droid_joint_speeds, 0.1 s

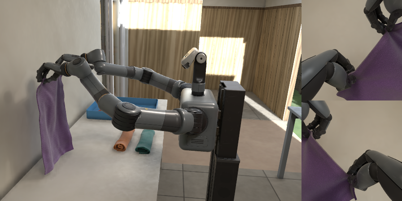R joints 94 50 -65 82 39 -50 51, 785 -71 1317, 67 0 -74, 72 27 65, 0, tips 15 43 121, 24 54 124, 6 54 124, -13 49 121. L joints 90 54 -63 84 39 -49 49, 784 103 1304, 66 1 -75, -72 27 -64, 0, tips 16 -41 122, 24 -56 125, 6 -54 124, -13 -50 121. Torso joints 628. Base. Camera 157 1263 1605, 9 -95 -30, -99 -11 3

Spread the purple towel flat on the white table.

[0.00, 0.00, 0.00, 0.00, 0.00, 0.00, 0.00, 1.00, 0.000, 0.000, 0.000, 0.000, 0.000, 0.000, 0.000, 0.000, 0.000, 0.000, 0.000, 0.000, 0.00, 0.00, 0.00, 0.00, 0.00, 0.00, 0.00, 1.00, 0.000, 0.000, 0.000, 0.000, 0.000, 0.000, 0.000, 0.000, 0.000, 0.000, 0.000, 0.000, 0.000, 0.000, 0.000, 0.00]
